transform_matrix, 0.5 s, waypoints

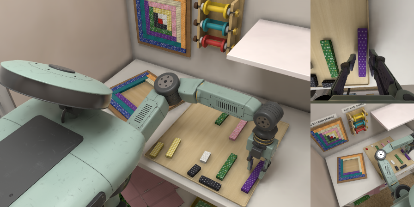R 557 -377 50, 0 0 -100, -8 -100 0, 35. Base. Camera -198 -526 939, 62 47 -63, 56 -82 -6
matrix: 0.997 -0.078 0.001 0.557 -0.078 -0.997 0.001 -0.377 0.001 -0.001 -1.000 0.050; gripper: 0.035
base: 0.000 0.000 0.000

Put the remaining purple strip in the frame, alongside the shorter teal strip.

matrix: 0.997 -0.077 0.000 0.557 -0.077 -0.997 0.001 -0.377 0.000 -0.001 -1.000 0.032
